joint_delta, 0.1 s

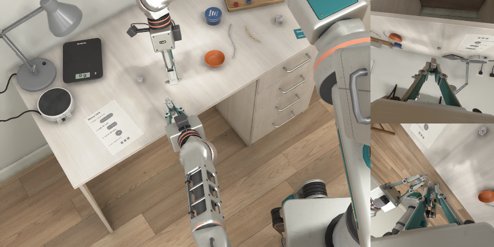R joints -49 114 55 87 153 -97 38, 564 -448 204, -12 36 -93, 5 -93 -37, 15. L joints 90 -14 -102 68 -154 22 -132, 576 -374 149, 31 -85 -42, 94 35 -2, 15. Torso joints 170. Camera 469 386 1372, 5 -50 -87, -100 2 -6

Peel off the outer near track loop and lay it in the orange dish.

R533417498549430456517485 L457508553503514528551485
